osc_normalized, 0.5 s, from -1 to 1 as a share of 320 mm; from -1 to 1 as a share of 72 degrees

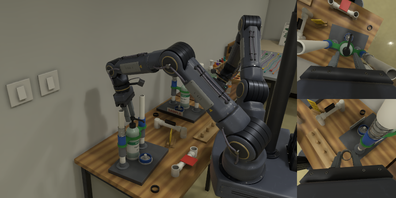R 280 -490 128, 43 38 -82, 66 -75 0, 31. L 541 58 231, -24 -2 -97, -9 100 0, 44. Base. Camera 106 974 791, 32 -84 -43, -93 -36 1

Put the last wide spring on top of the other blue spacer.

[0.141, 0.361, 0.211, -0.001, 0.003, 0.247, 0.64, -0.218, 0.013, 0.044, -0.004, -0.009, -0.358, 0.14, 0.000, 0.000, 0.000]
